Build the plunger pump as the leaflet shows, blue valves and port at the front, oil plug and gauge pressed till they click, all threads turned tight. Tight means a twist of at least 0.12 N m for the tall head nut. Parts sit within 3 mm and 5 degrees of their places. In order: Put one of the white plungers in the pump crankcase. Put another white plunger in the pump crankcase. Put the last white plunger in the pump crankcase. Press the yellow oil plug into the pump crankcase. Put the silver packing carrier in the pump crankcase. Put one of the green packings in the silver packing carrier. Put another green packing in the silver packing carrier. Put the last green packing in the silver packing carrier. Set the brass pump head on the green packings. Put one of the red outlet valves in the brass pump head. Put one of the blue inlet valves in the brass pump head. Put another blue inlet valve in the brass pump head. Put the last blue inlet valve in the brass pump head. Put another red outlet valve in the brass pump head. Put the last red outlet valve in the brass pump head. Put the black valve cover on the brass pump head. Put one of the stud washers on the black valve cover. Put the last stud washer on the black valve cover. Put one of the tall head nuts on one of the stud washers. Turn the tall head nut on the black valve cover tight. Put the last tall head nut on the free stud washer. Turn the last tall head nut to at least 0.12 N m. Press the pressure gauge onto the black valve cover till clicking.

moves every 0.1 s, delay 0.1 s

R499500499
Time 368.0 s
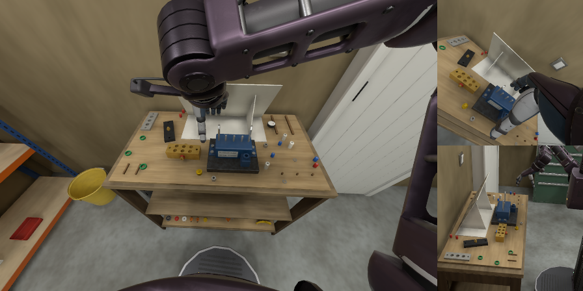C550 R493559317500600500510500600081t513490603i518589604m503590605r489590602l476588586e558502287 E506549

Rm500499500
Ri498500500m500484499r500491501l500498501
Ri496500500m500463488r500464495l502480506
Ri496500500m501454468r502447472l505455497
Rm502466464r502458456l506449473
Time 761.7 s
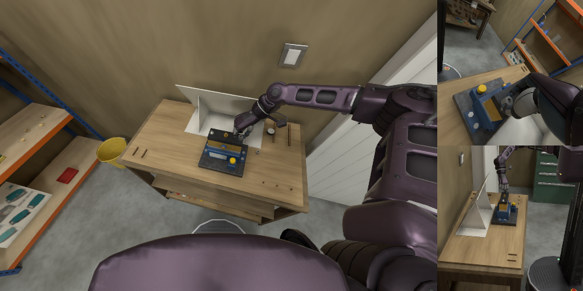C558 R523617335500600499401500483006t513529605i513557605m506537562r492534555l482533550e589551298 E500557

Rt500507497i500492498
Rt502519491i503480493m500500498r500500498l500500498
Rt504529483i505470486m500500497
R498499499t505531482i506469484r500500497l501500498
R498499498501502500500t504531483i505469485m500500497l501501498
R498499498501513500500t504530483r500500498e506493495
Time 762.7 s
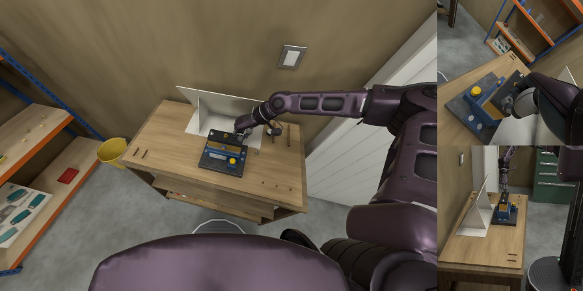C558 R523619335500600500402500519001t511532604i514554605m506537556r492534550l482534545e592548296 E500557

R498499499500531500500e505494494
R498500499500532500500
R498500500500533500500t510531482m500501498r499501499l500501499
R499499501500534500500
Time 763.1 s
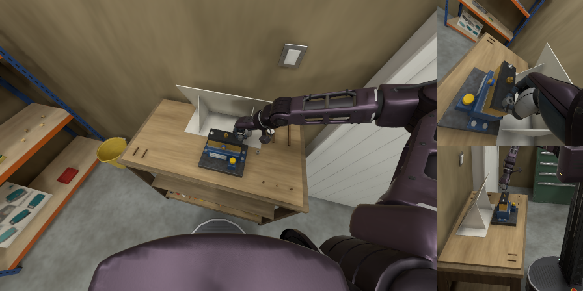C558 R522618334500600500419501559001t507532603i514554605m506537554r492534549l482534544e594544294 E500557

R499499502501534500500t514531482i504471485r500501499
R500499502501524500500
hold
hold
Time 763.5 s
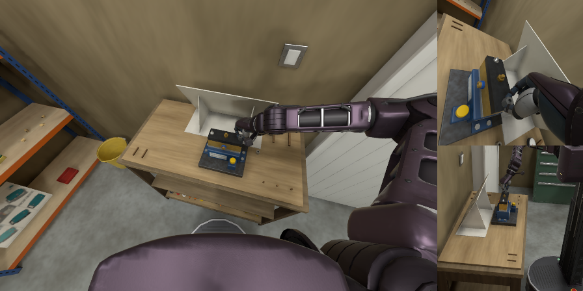C558 R522618335500600500447500585002t507531603i515553605m506538553r492535548l482535543e595551294 E500557

Rt514531482i504472485r499501499
hold
R500499501500505500500
R500499501500516500500
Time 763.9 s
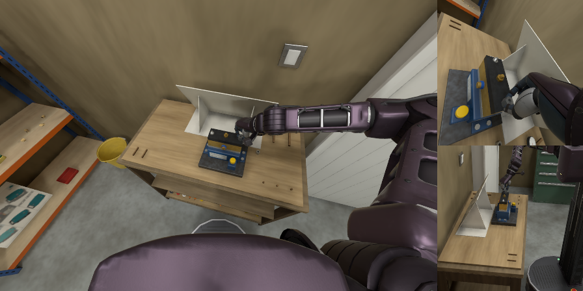C558 R522618335500600500448500585002t509531604i514553605m506538553r491536547l482535543e595551294 E500557

R500499501500521500500t514532481i505473486
R500499501500515499500
hold
hold
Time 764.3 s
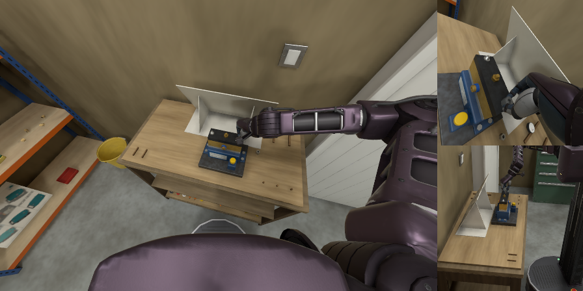C558 R523618335500600500467500594003t513530604i513553604m506538553r491536547l482535543e593554296 E500557

R499499500500500500500t510533481i505474487
hold
R499499500500508500500
R498499500500518500500e489502509
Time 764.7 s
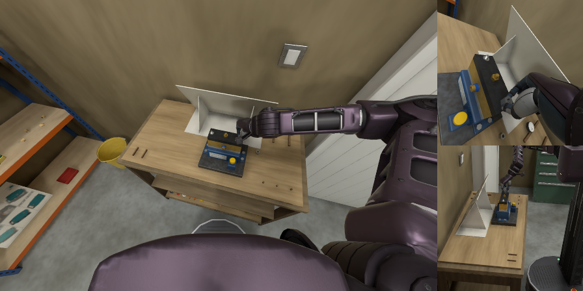C558 R522618335500600500468500595003t514530604i514553605m506538553r491536547l482535543e593554296 E500557

R498499500500524500500i504473486
R498499500500525500500e482494515
R499499500500518500500
hold
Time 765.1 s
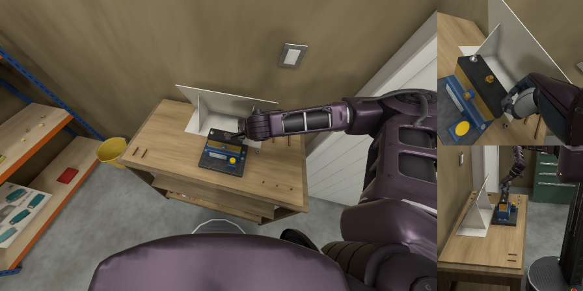C558 R522617335499600500498500600003t511530604i514553605m506538553r491536547l482535543e588554300 E500557

hold
R499499501500512499500t514533481
R499500500499523499500
R499500500499529499500e461461521
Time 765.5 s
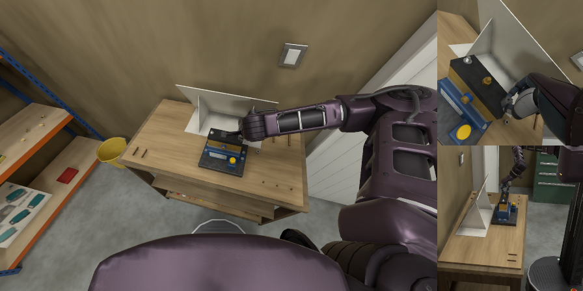C558 R522617335500600500516500599003t510530604i515553605m506538553r491536547l482535543e582552304 E500557

R499499501500528499500e457452519
R500499501500519499500e469470511
Rt518533481
hold
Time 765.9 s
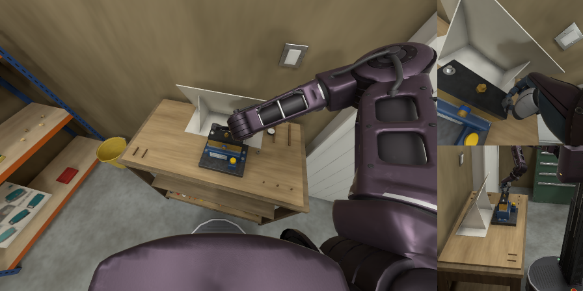C558 R522618335500600500541500591002t507531603i515552604m506538553r491536547l482535543e572540308 E500557

hold
hold
R501499500500508500500e490492502
R501499500500513500500e482487504
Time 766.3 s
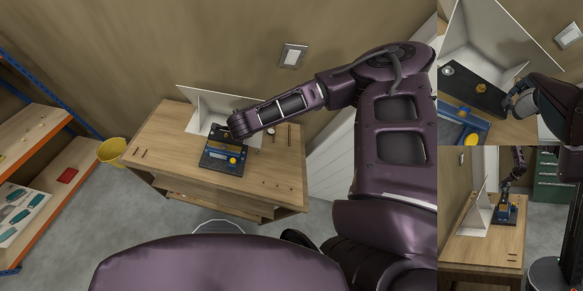C558 R522618335499600500544500590002t508530604i515552604m506538553r491536547l482535543e570538309 E500557

R501499500500511499500
hold
hold
R501499500500512500500t519534480e484493503
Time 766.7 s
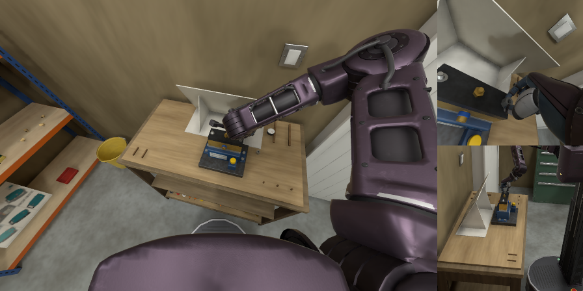C558 R522618335500600500551500586002t508530604i515552604m506538553r491536547l482535543e566536310 E500557

R500499500500521500500e476486504
R500499500500517499500
hold
R501499499
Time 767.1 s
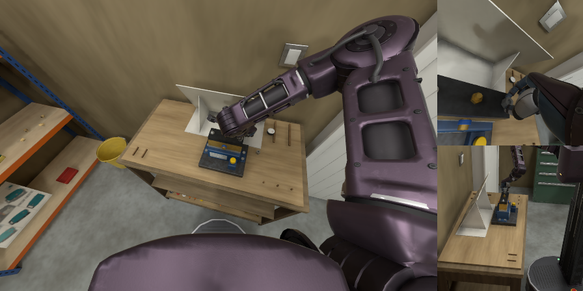C558 R522617335500600501566500575002t506530603i515552604m506538553r491536547l482535543e560533311 E500557

hold
hold
Rt512519493i501485494
Rt500499500i500499500
Rt500498500i500502500
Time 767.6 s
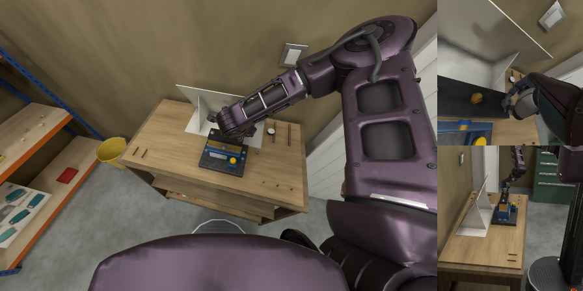C558 R522617335500600501567499575002t506530604i516552604m506538553r491536547l482535543e560533311 E500557

Rt500496500i499504500
Rt503491500i499507501m500499502r500500501l500500501
Rt506490500i498509501m500499506r501497503l501498502
Rt506494500i498504500m500498506r500499505l500499504
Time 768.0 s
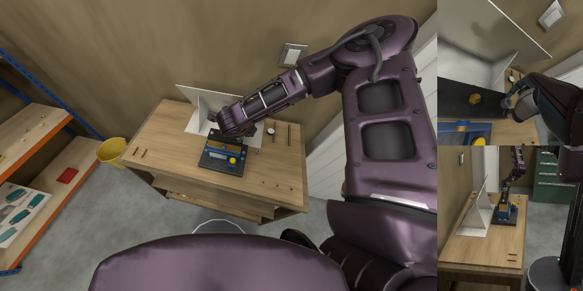C558 R522617335500600500567499574013t507522604i515558605m506537554r491535548l482535543e559533311 E500557

Ri498499500m500500505r500499503l500499503
Rt502501501m500500504r500500502
Rr500500502l500500501
Rl500500501
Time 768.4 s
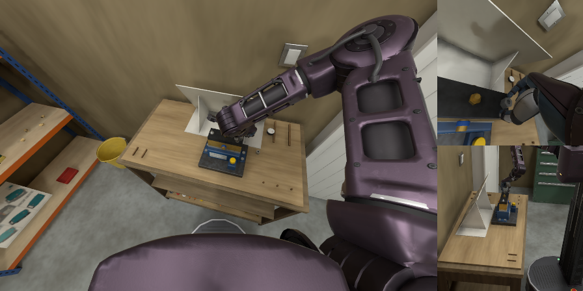C558 R522617335500600500567500574016t512519604i513559605m506536561r492534552l482533547e559533311 E500557

Rr500500502l500500501
Rr500500502l501500501
R499498499t500499500i499501500l501500501
R499490499l500500501e497486497
R501482500i500501500r500500501l500500502e496476494
R507483501500495500500e502473490
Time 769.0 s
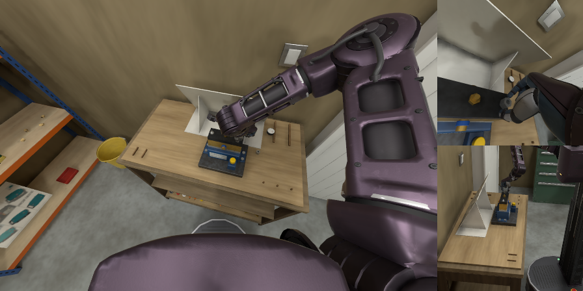C558 R522615335500600500567500574017t512519605i512560605m506536562r492534555l482533549e558528309 E500557

R514491502499489500500e514482489
R522498504499485500500e528491488
R527502506500482500500
R528507506500480500500e543511486
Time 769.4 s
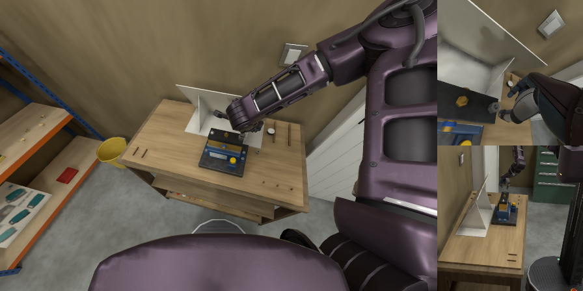C558 R528612336500600500557500582017t512519605i513560605m506536562r492534556l482533550e564523306 E500557

R526510505500480500500e547521484
R521514504500481500500e544526484
R516516504501481500500e536526485
R512520503501481500500e531526486
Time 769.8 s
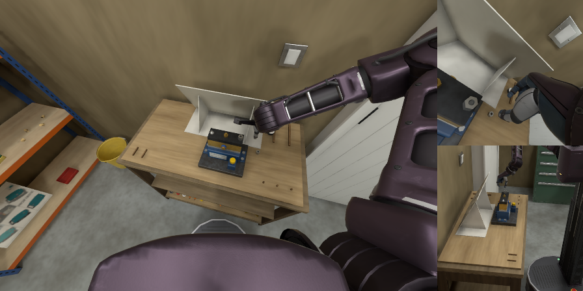C558 R538616339500600499532501595017t512519605i513560605m506536562r492534556l482533550e582530300 E500557

R510524502500481500500e526528487
R509527501500481500500e524532486
R509529501500480500500e522533485
R508529501501480501500e519532485
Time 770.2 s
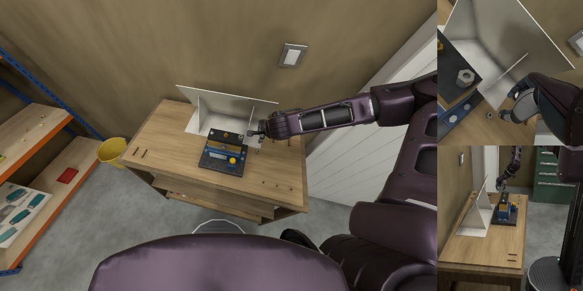C558 R543626340501600499505501600017t512519605i513560605m506536562r492534556l482533550e593542295 E500557

R508529502501481501500e516528487
R508529502500481500500e510526488
R507528501500482500500e507521492
R506526501501484501500e504519494
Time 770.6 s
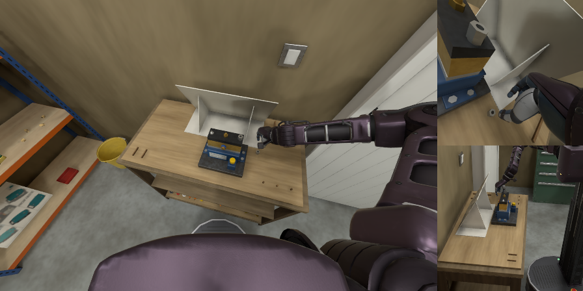C558 R547638341501600499477501597017t512518605i513560605m506536562r492534556l482533550e598553290 E500557

R504523500501489501500e502517496
R502519500500494500500e500515498
R500515499
R499509499
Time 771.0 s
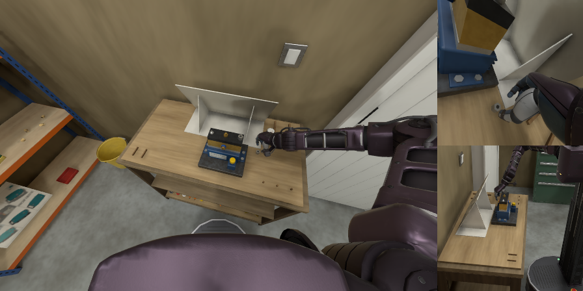C558 R549648342500600500460501592017t512518605i513560605m506536562r492534556l482533550e599561289 E500557

R499504500
hold
hold
hold
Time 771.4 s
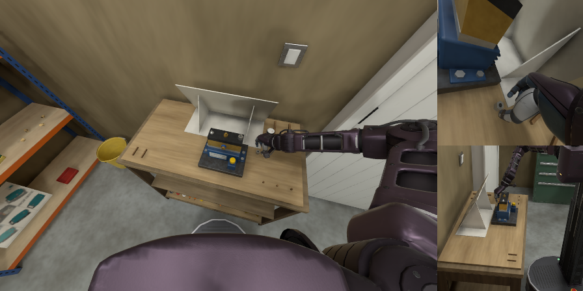C558 R549650342500600500461500592017t512518605i513560605m506536562r492534556l482533550e599562289 E500557

R499508499t500505499i500497499
R499516499t501510498i501492499m500500499r500500498l500500498
R499519500t500503499i500498500m499500500r500500499l501500500
R499517500t500505499i500496499m500500499r500500499l500500499
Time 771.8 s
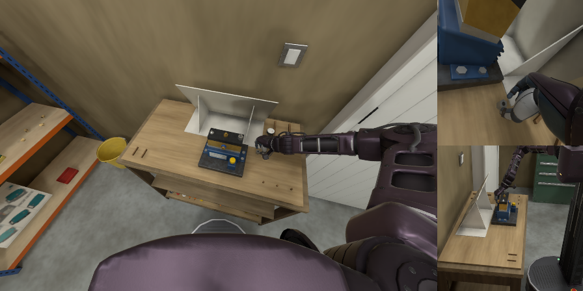C558 R549654342500600500461501592009t513525604i513555605m506536561r492534555l482533549e598565289 E500557

R499511499t500501501i500498501m500500501r500500501l500500501
Ri500498501
Rt500502501i500503501
Rt500504500
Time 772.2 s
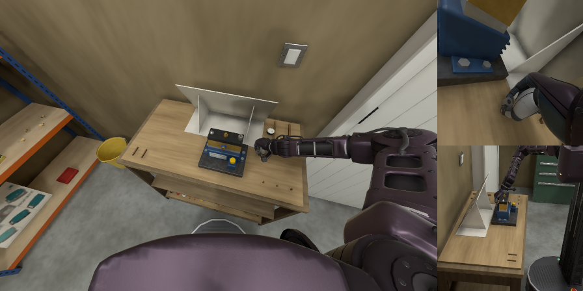C558 R549658342500600500461500592007t513527605i513556606m505536562r492534555l482533550e597569289 E500557

Rt500505500
R499500500t500505500i499501500
Rt500503500
Rt500503499i500494499
Rt501507497i502489497m500500498r500500498l500500498
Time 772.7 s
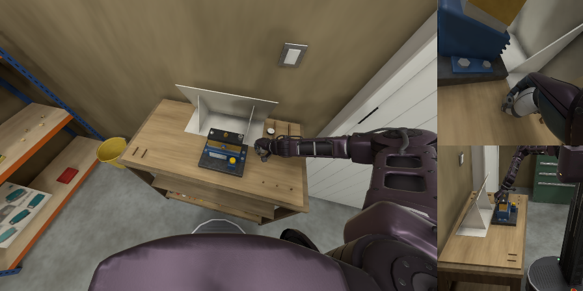C558 R549658342500600500461500592004t513530605i513558606m505536562r492534555l482533550e597569289 E500557

Rt501509496i502487496m500500497l501500498
Rt501511496r500500497
Ri501490497m500500497l501500498
R499494499r500500498
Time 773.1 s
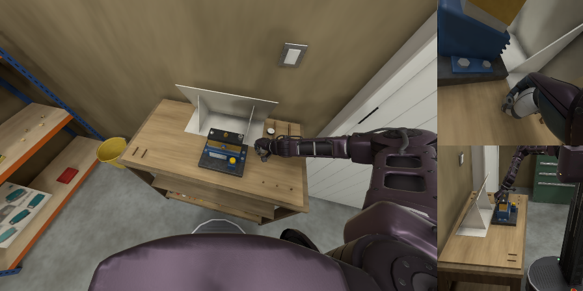C558 R549658342500600500461500592003t513530604i513555605m506536560r492534553l482533548e597569289 E500557

R499485499m500500497r500500498l500500498
R495473499
R488462500m500500497r500500498l500500498
R481455500
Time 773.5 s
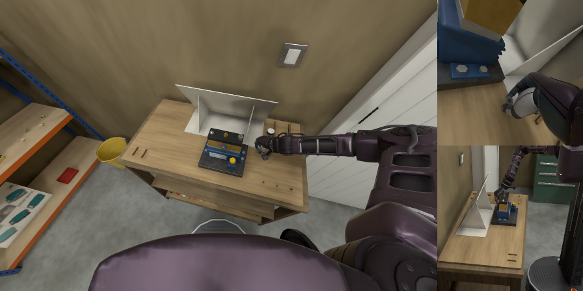C558 R549653342500600500461500592003t513530604i513555605m506536556r492534551l482533546e598565289 E500557

R478451500500499500500m500500498r500500498l500501498
R476449500
R475450500
R472451499500499500500m500501499r500501499l500501499
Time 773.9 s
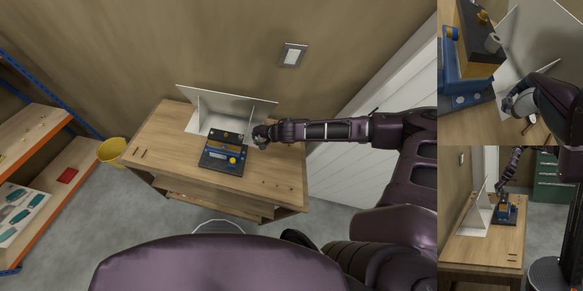C558 R541633342500600500460500592003t513530604i513555605m506536554r492534549l482534544e598553290 E500557

R467454500
R461460500
R455467500500499500500
R450475500r499501499e468484524
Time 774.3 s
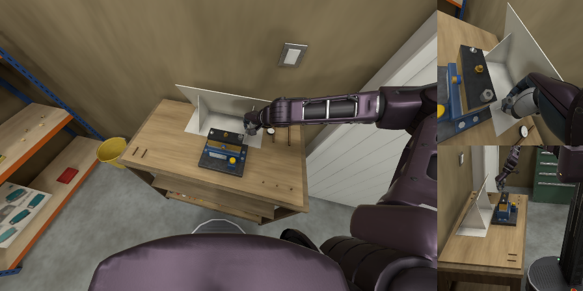C558 R528615342500600500459500591004t513530604i513555605m506537553r492534548l482535543e593543294 E500557

R447483501500499500500e459488527
R446489501e456492526
R447492500500499500500
R457497499
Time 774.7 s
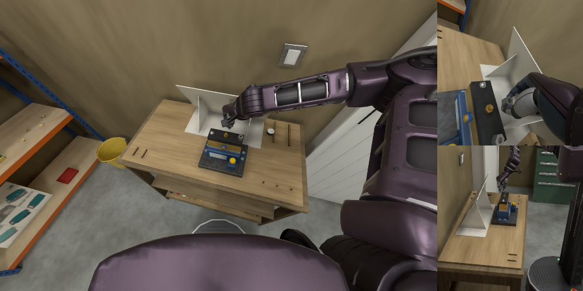C558 R507607342500600500458500591004t513530604i513555605m506537553r491535547l482535543e578538305 E500557

R471506499
R484511499
R494511499
R498508500
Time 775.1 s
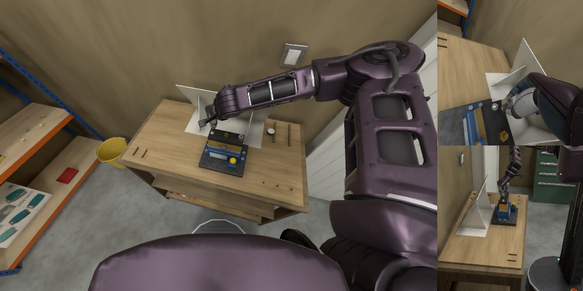C558 R494609342500600500458500591004t513530604i513555605m506537553r491535547l482535543e567540310 E500557

R500507499
R499505499
R499504499
R499502499
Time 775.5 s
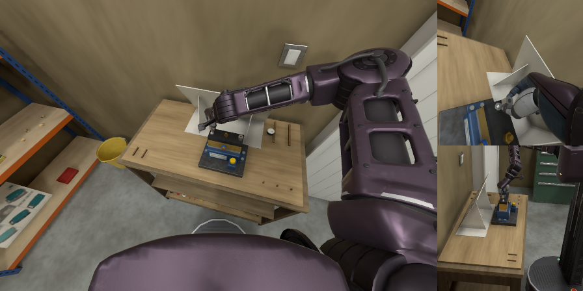C558 R494612342500600500458500591004t513530604i513555605m506537553r491535547l482535543e566543311 E500557

hold
hold
hold
R499502498
R499504498
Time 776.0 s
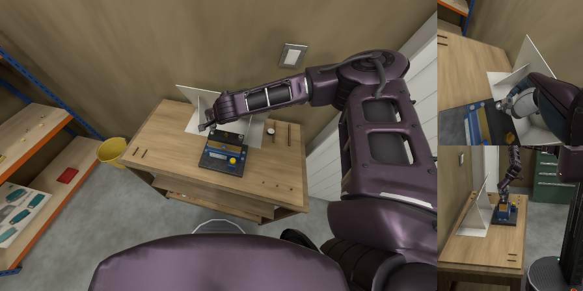C558 R494613342500600500458500591004t513530604i513555605m506537553r491535547l482535543e566543311 E500557

R499505497500500499500
R499505497
R499503498
R499501499
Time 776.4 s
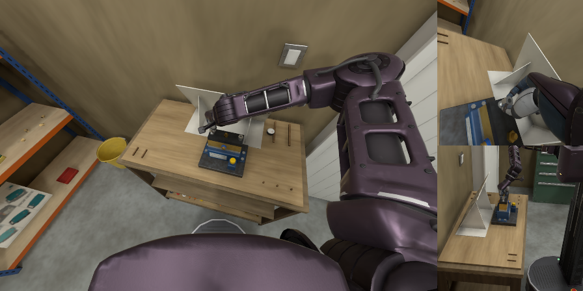C558 R494615342501600500458500591004t513530604i513555605m506537553r491535547l482535543e566545311 E500557

R499502499
R499504499e497501501
R499505499e497501501
R499505499
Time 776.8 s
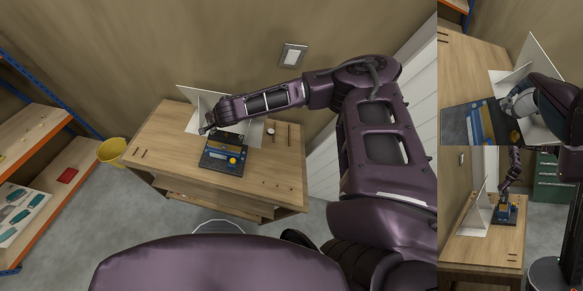C558 R494616342501600500458500591004t513530604i513555605m506537553r491535547l482535543e566545311 E500557

hold
hold
hold
R499502499499520500500t500512496i501488497r500501500
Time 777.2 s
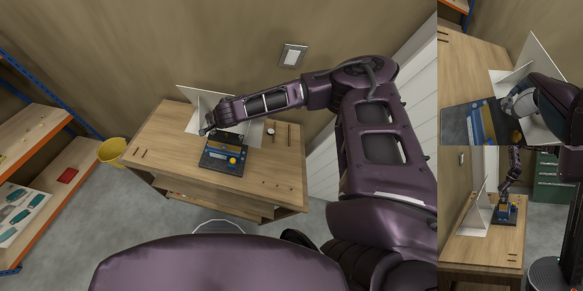C558 R494617342501600500458500591003t513530604i513555605m506537553r491535547l482535543e566546311 E500557

R499502499499539500500i502488497e473505508
R498502499500548500500t501513496e457489509
R498502499500550499500e443475507
R499502500500551499500e436469502
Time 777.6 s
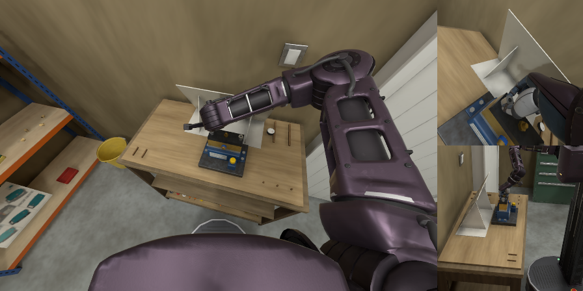C558 R494616342500600499507501600003t512531604i514555605m506537553r491536547l482535543e557544314 E500557

R499502500500550499500e439474497
R500502501500550499500e448488495
R500502500500547499500t501509497i500491498e456496494
R501502500500531499500t501503499i500497499
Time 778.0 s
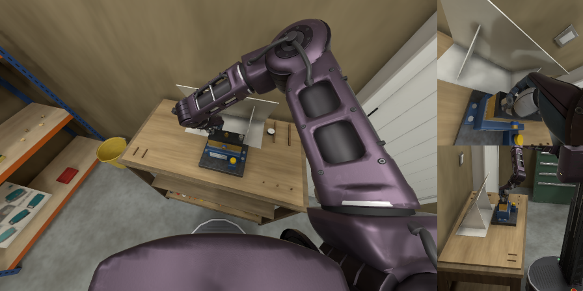C558 R494617342500600500570501572003t512530604i514555605m506537553r491536547l482535543e534535313 E500557

R501502500500513500500t500499500i500501500e487499498
R501502499t500497500i500504500
Rt500496500i500506500
Rt501489499i500507500m500499504r500500501l501498502
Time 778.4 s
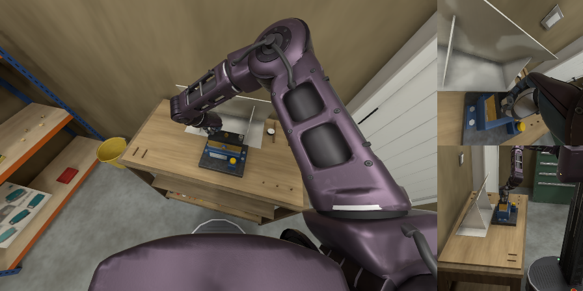C558 R493618342499600500582501557008t512527605i513557605m506537553r491536547l482535543e526534312 E500557

Rt501490500i500502500m500500505r500498505l500498504
Rt501494500m500500505r500499504l500498504
Rm500500505
Rm500500504r500499503
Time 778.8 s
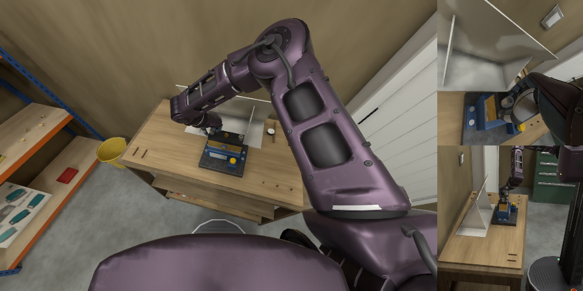C558 R494618342500600500582501557019t513518604i513561605m506537558r491535551l482533547e526534312 E500557

Ri499500500l501500501
Rm500500502r500499503l501500501
Rl501500501
Rl500500501
Rl500500501
Rl500500501
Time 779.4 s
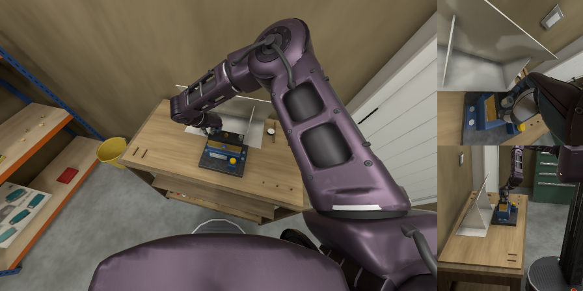C558 R494618342500600500582501557019t513518604i512561605m506537563r491533555l482532549e526534312 E500557

R500500499
R501500499
hold
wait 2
R499499499500477499500e518501503
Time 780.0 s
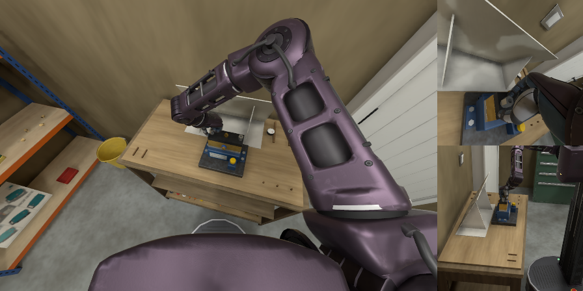C558 R494618342499600500582501557019t513518604i512561605m506537563r491533555l482532549e527534312 E500557

R500499499500454499500
R500499498500443500500e542493502
R501499497500442501500e552504502
R500499498500442501500e561512500
